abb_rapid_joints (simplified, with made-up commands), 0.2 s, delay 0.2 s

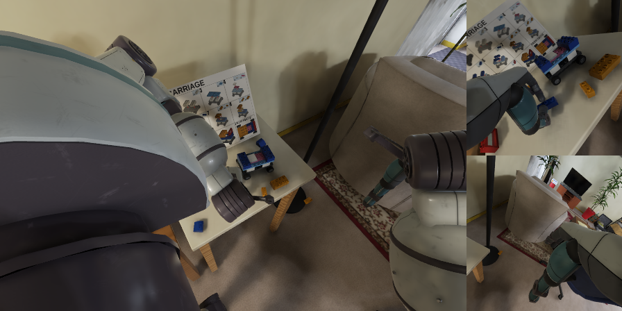R joints 56 9 -46 122 6 -115 49, 597 73 999, 0 0 -100, 100 0 0, 119, tips 21 -14 152, 30 130 154, 6 130 155. L joints 60 70 -99 139 13 -106 149, 327 363 765, 3 6 -100, -39 -92 -6, 1, tips 24 -42 133, 27 -72 135, 9 -54 84. Torso joints 499. Base. Head 58 53. Camera 142 63 1458, 31 51 -80, 85 -52 0
T_ROB_R: MoveAbsJ [56.2,8.8,-46.1,121.9,5.7,-114.6,48.9], v10, fine, tool0;
T_ROB_R: g_MoveTo 119.0;
T_ROB_R: Set_thumb [21.3,-13.5,151.9];
T_ROB_R: Set_index [30.0,129.6,153.6];
T_ROB_R: Set_middle [5.7,130.3,154.5];
T_ROB_L: MoveAbsJ [60.3,70.3,-98.5,139.4,12.8,-105.8,148.7], v10, fine, tool0;
T_ROB_L: g_MoveTo 0.7;
T_ROB_L: Set_thumb [23.8,-41.8,133.3];
T_ROB_L: Set_index [26.9,-72.2,135.4];
T_ROB_L: Set_middle [8.6,-53.6,83.7];
Set_torso [498.7];
Set_base [0.0,0.0,0.0];
Set_head [58.5,53.3];

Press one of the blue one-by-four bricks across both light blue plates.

T_ROB_R: Set_index [30.0,129.5,153.6];
T_ROB_R: Set_middle [5.7,130.2,154.5];
T_ROB_L: MoveAbsJ [64.2,69.8,-96.6,140.0,18.3,-107.9,148.1], v150, fine, tool0;
T_ROB_L: g_MoveTo 0.0;
T_ROB_L: Set_thumb [25.0,-49.0,130.1];
T_ROB_L: Set_index [28.1,-65.7,132.2];
T_ROB_L: Set_middle [8.6,-54.6,80.1];
Set_base [0.1,0.0,0.0];
